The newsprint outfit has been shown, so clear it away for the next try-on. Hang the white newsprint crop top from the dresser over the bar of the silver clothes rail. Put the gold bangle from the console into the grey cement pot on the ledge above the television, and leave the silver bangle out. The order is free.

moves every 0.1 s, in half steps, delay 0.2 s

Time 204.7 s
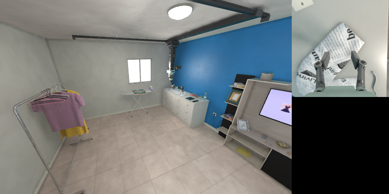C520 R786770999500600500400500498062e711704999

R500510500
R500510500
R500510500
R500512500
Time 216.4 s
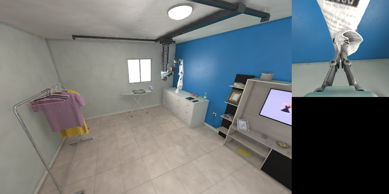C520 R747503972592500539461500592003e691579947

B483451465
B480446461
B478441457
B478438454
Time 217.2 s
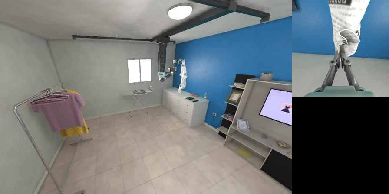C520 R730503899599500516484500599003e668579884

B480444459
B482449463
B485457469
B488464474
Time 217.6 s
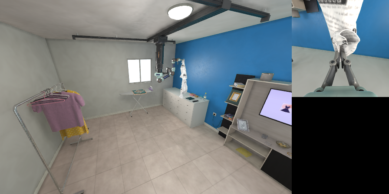C520 R713503860600500503497500600003e650579856

B491473480
B494481486
B497491493
B500495496
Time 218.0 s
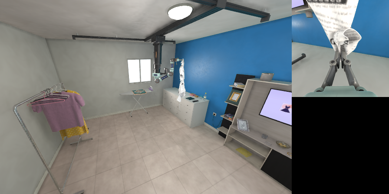C520 R701503840600500495505500600003e640579842

B502491494
B504481487
B505470479
B506460472
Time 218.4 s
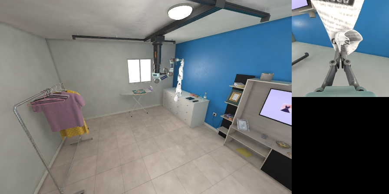C520 R699503834600500493507500600003e638579836

B507453467
B507447463
B508441460
B509437456
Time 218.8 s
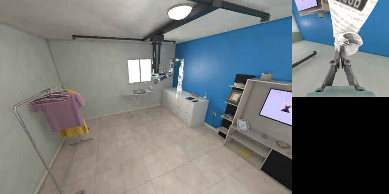C520 R689503805599500485515500599003e627579811

B509433453
B509433453
B509434454
B509436455
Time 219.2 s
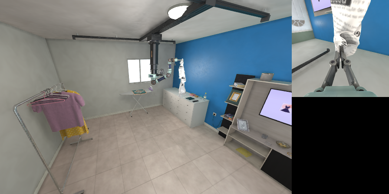C520 R669503763596500471529500596003e608579776

B508440458
B508445462
B507451466
B506459471
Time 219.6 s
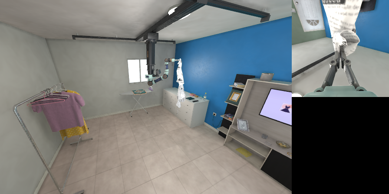C520 R643503724591500459541500591003e586579746

B505466475
B504475482
B503484489
B502493495
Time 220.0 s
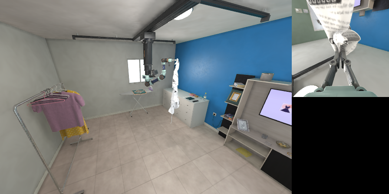C520 R625503702587500451549500587003e571579730

B504496496
B508490491
B514481483
B520473476
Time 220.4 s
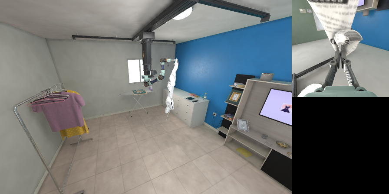C520 R621503696586500449551500586003e568579725

B525466471
B530459465
B533454461
B535450457
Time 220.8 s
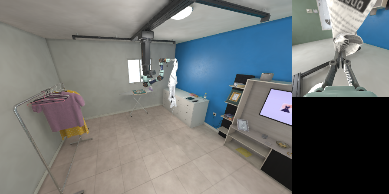C520 R608503673582500443557500582003e556579704

B538447454
B539446453
B538446454
B538445453
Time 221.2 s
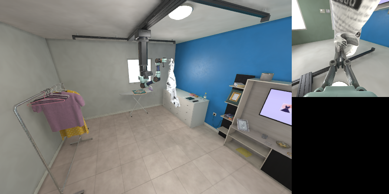C520 R581503635574500432568500574003e534579672

B536449455
B535452458
B532456462
B528461466
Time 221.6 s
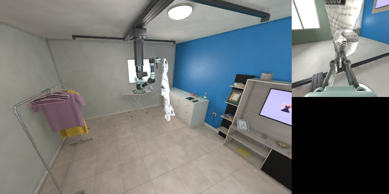C520 R548503599563500422578500563003e507579643

B524467471
B519474477
B514482484
B508490491
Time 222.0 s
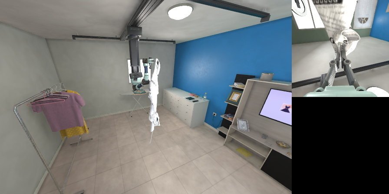C520 R522503577555500417583500555003e487579626

hold
B506497495
B515494489
B525488482
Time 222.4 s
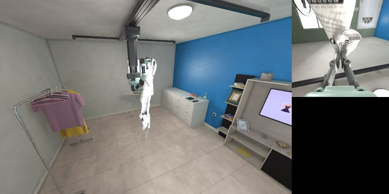C520 R515503572553500415585500553003e483579623

B532484476
B540479469
B546476465
B551474461
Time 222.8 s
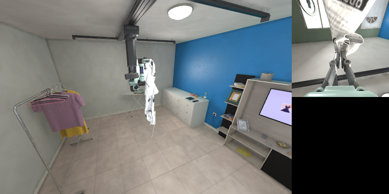C520 R502503556547500412588500547003e471579606

B555472457
B559470454
B559470455
B560469454
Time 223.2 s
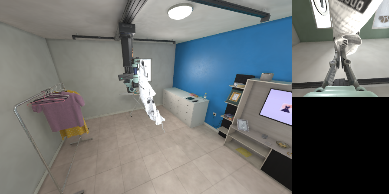C520 R473503526536500407593500536003e448579579

B558469455
B557470456
B553473459
B547476463
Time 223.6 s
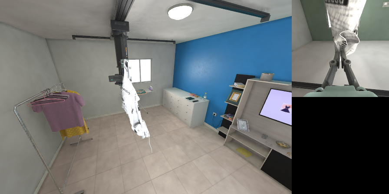C520 R435503498523500403597500523003e418579554

B542479467
B536482472
B528486479
B519491486
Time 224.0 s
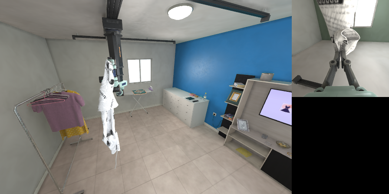C520 R404503479512500401599500512003e394579538

B510495492
B505499496
B508501494
B517501488
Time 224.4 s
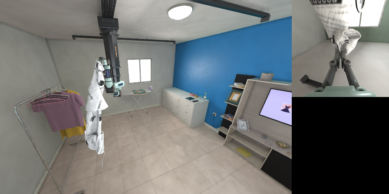C520 R392503473508500400600500508003e387579533

B528500480
B538500473
B547501467
B554501462
